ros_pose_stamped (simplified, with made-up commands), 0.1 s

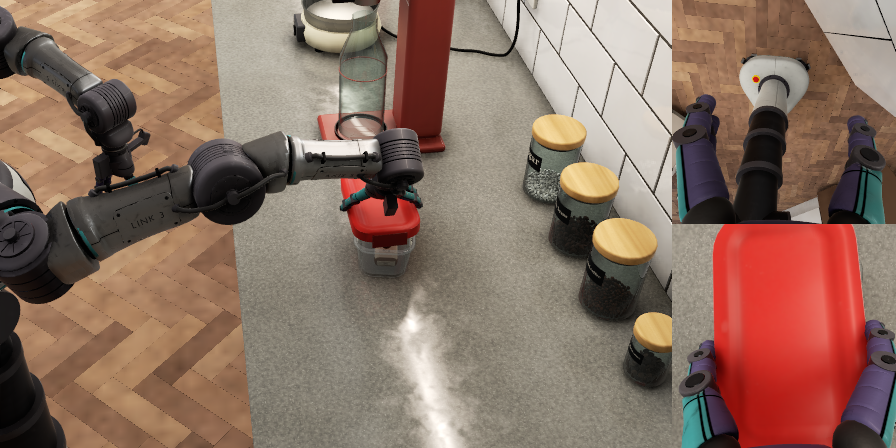R 459 -380 1005, 36 37 -85, 71 -71 0, 83, tips 0 -51 95, 8 55 94, -8 58 91. L 273 -37 962, 0 0 -100, 0 -100 0, 83, tips 0 50 96, 8 -49 97, -8 -49 97. Camera -383 -910 1813, 62 44 -65, 59 -81 1
right_pose: {position: {x: 0.4590, y: -0.3800, z: 1.0050}, orientation: {x: -0.890, y: -0.368, z: -0.249, w: 0.105}}
right_gripper: {position: 0.0832}
right_thumb: {thumb_x: 0.0000, thumb_y: -0.0507, thumb_z: 0.0951}
right_index: {index_x: 0.0076, index_y: 0.0549, index_z: 0.0936}
right_middle: {middle_x: -0.0076, middle_y: 0.0584, middle_z: 0.0906}
left_pose: {position: {x: 0.2732, y: -0.0372, z: 0.9622}, orientation: {x: -1.000, y: 0.000, z: 0.000, w: 0.000}}
left_gripper: {position: 0.0832}
left_thumb: {thumb_x: 0.0000, thumb_y: 0.0500, thumb_z: 0.0960}
left_index: {index_x: 0.0076, index_y: -0.0493, index_z: 0.0967}
left_middle: {middle_x: -0.0076, middle_y: -0.0493, middle_z: 0.0967}

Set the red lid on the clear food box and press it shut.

right_pose: {position: {x: 0.4594, y: -0.3823, z: 1.0068}, orientation: {x: -0.890, y: -0.349, z: -0.272, w: 0.113}}
right_gripper: {position: 0.0807}
right_thumb: {thumb_x: 0.0000, thumb_y: -0.0357, thumb_z: 0.1001}
right_index: {index_x: 0.0076, index_y: 0.0339, index_z: 0.1006}
right_middle: {middle_x: -0.0076, middle_y: 0.0544, middle_z: 0.0936}
left_pose: {position: {x: 0.2731, y: -0.0373, z: 0.9622}, orientation: {x: -1.000, y: 0.000, z: 0.000, w: 0.000}}
